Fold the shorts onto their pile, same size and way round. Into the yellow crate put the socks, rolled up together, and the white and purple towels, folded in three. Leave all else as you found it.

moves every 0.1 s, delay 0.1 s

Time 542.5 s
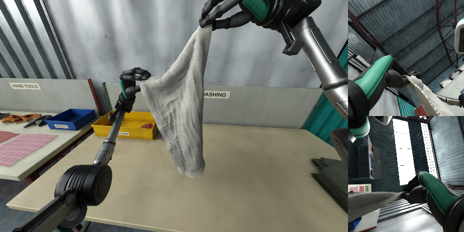C528 R525481340413532538451445432000t514539625i519551626m504550626r487547622l472549609e593534285 L478516350592477468531593521000t512464626i517449626m504450626r487453621l472451609e446573295 E506524

R513506504501502503500 L501489502509489506500
R513506504501503503500 L501489502509490506500
R512507504500503502500e510507494 L502490502508490505500
R513507504500502502500 L502489501509490505500
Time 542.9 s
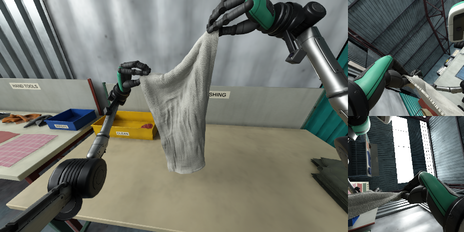C528 R530484342413528541450444434000t514539625i519551626m504550626r487547622l472549609e595538284 L479513352597488480519591536000t512464626i517449626m505450626r487453621l472451609e442569297 E506524

R513507504500502502500 L502490501509490506500
R512507504500503502500 L502489501508490506500
R511507504501503502500 L502490502508490505500
R511507504501502503500 L502489502508491505500
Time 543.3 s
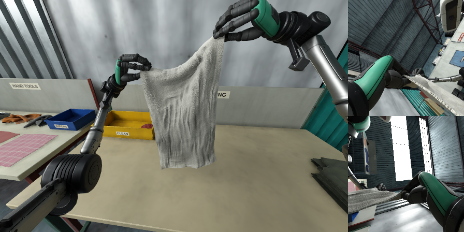C528 R535487344414526544449443436000t514539625i519551626m504550626r487547622l472549609e599541282 L480509353600498493505587549000t513464626i517449626m505451626r487453621l472451609e439566298 E506524

R511506504500502503500 L503489501508491505500e490492501
R510507505500502502500 L503490501508491505500
R510506504500502502500e500509499 L503491501508491505500
R509507504500502502500e499511499 L502490501507491505500
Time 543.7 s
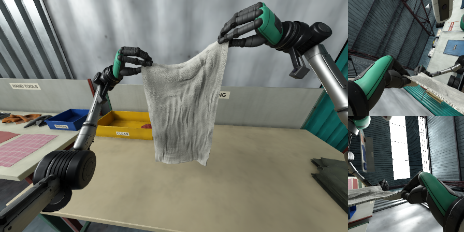C528 R539490346415523547450442436000t514539625i519551626m504550626r487547622l472549609e600544280 L481505354600505506493581558000t513464626i517449625m505451626r487453621l472451609e436563298 E506524

R509507504500502502500e500510499 L503491501507491505500
R509507504501503502500 L503491501507492504500
R509506503 L503491501507493504500
R507505503500502501500 L503490500506493504500
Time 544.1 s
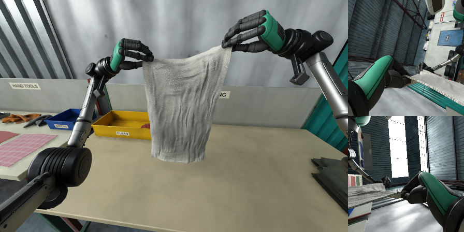C528 R543492348416520550449440438000t514539625i519551626m504550626r487547622l472549609e601548280 L482502355598510518480574564000t513464626i517449625m505451626r487453621l472451609e433561298 E506524

R506505503500502502500 L503491500506493504500
R506506503 L503493500506493503500
R506505502500501502500 L503493501505494503500
R506504502500501501500 L503493501504494503500
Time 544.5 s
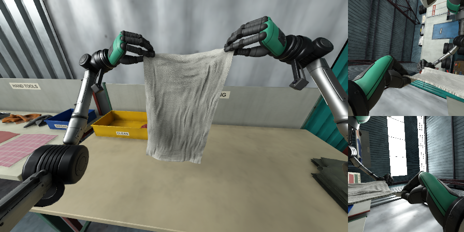C528 R546495349416518552449439439000t514539625i519551626m504550626r487547622l472549609e601551279 L484499356595513529470567568000t513465626i517449625m505451626r487453621l472451609e432559299 E506524

R505504502500502501500 L503494500504495503500
R504505502 L502494499504495503500
R502503501 L501496500503497502500
L500498500
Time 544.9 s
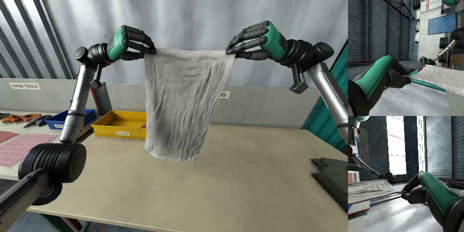C528 R548496350417517553449439440000t514539625i519551626m504550626r487547622l472549609e602552278 L484496357592516536462562569000t513465626i517449625m505451625r487453621l472451609e431557299 E506524

R500499500
hold
hold
hold
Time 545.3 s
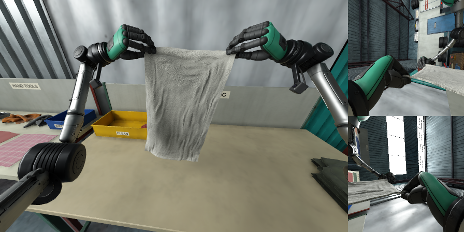C528 R548496350417517553449439440000t514539625i519551626m504550626r487547622l472549609e602552278 L484496357592516537462561569000t513465626i517449625m505451625r487453621l472451609e430557299 E506524

hold
hold
hold
hold
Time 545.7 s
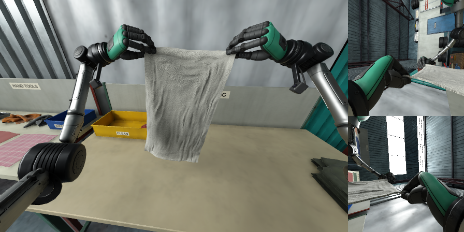C528 R548496350417517553449439440000t514539625i519551626m504550626r487547622l472549609e602552278 L484496357592516536462561569000t513465626i517449625m505451625r487453621l472451609e430557299 E506524

hold
hold
hold
hold
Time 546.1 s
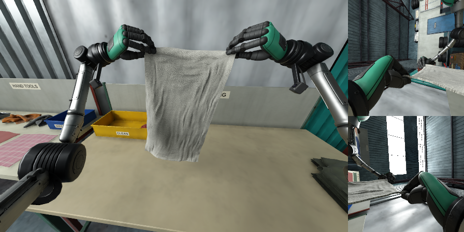C528 R548496350417517553449439440000t514539625i519551626m504550626r487547622l472549609e602552278 L484496357592516536462561569000t513465626i517449625m505451625r487453621l472451609e430557299 E506524

hold
hold
hold
hold
hold
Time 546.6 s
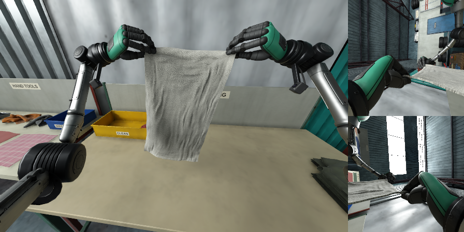C528 R548496350417517553449439440000t514539625i519551626m504550626r487547622l472549609e602552278 L484496357592516536462561569000t513465626i517449625m505451625r487453621l472451609e430557299 E506524

hold
hold
hold
hold
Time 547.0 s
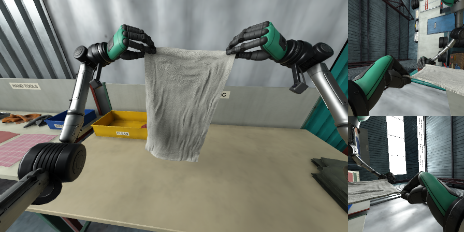C528 R548496350417517553449439440000t514539625i519551626m504550626r487547622l472549609e602552278 L484496357592516536462561569000t513465626i517449625m505451625r487453621l472451609e430557299 E506524

B500505500
B500512500
B499521500
R495499500501500500500 B499528500
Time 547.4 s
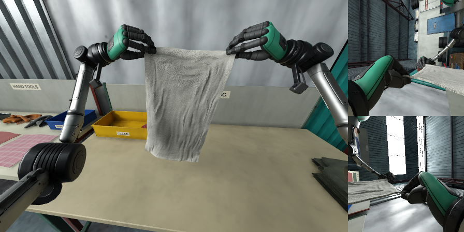C528 R548497350417517553449438440000t514539625i519551626m504550626r487547622l472549609e601552278 L485496357592516536462561569000t513465626i517449625m505451625r487453621l472451609e429557299 E506524

B498536500
R496499499500500500500 B498543500
B497549500
B498554500
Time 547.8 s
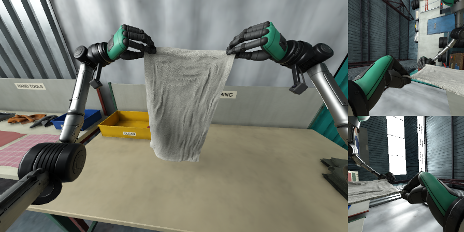C528 R548497350417516553449439440000t514539625i519551626m504550626r487547622l472549609e601553278 L485496357592516536462561569000t513465626i517449625m505451625r487453621l472451609e430557299 E506524

B497558500
B497561499
B497563499
B497564500
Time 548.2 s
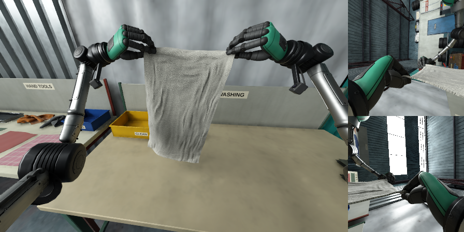C528 R548497350417516553449438440000t514539625i519551626m504550626r487547622l472549609e602553278 L485496357592516536462561569000t513465626i517449625m505451625r487453621l472451609e430557299 E506524

B497563500
B497562500
B497560500
B497557500
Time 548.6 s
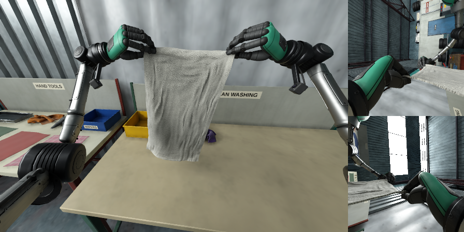C528 R548496350417517553449439440000t514539625i519551626m504550626r487547622l472549609e602553278 L484496357592516536462561569000t513465626i517449625m505451625r487453621l472451609e431557299 E506524

B498551500
B498546500
B498539500
R504500500 B498533500
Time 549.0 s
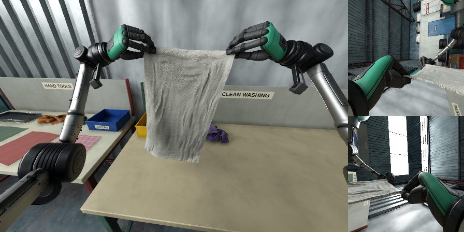C528 R548496350417517553449439440000t514539625i519551626m504550626r487547622l472549609e603553278 L484496357592516536462561569000t513465626i517449625m505451625r487453621l472451609e431557299 E506524

B499525500
B499517500
B500508500
hold
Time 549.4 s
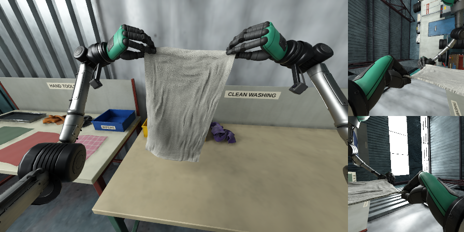C528 R548496350417517553449439440000t514539625i519551626m504550626r487547622l472549609e603553278 L484496357592516536462561569000t513465626i517449625m505451625r487453621l472451609e431557299 E506524

hold
hold
hold
hold
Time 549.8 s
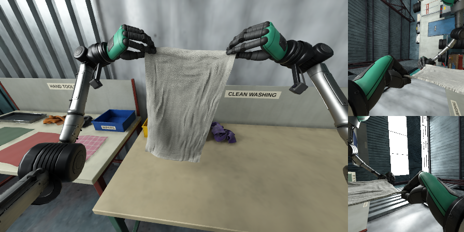C528 R548497350417516553449438440000t514539625i519551626m504550626r487547622l472549609e601553278 L485496357592516536462561569000t513465626i517449625m505451625r487453621l472451609e430557299 E506524

hold
hold
hold
hold
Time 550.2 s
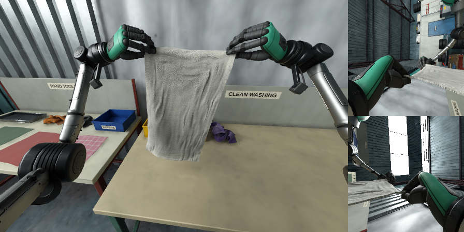C528 R548496350417517553449439440000t514539625i519551626m504550626r487547622l472549609e602553278 L484496357592516536462561569000t513465626i517449625m505451625r487453621l472451609e431557299 E506524

hold
R499500500 L499500500
R499505500e491511506 L499505500e506507502
R500513501e483525512 L500513501e512516504
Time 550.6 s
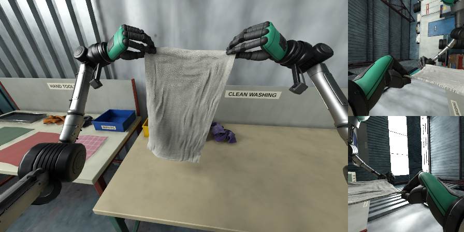C528 R548496350417516553449439440000t514539625i519551626m504550626r487547622l472549609e602553278 L484496357592516536462561569000t513465626i517449625m505451625r487453621l472451609e430557299 E506524

R501522502e480535514 L501522502e514526506
R501527503499500500500e482538513 L500527503499500500500e513530506
R500528502e484537511 L500527502e510531506
R500524500e488533510 L500524500e508529506
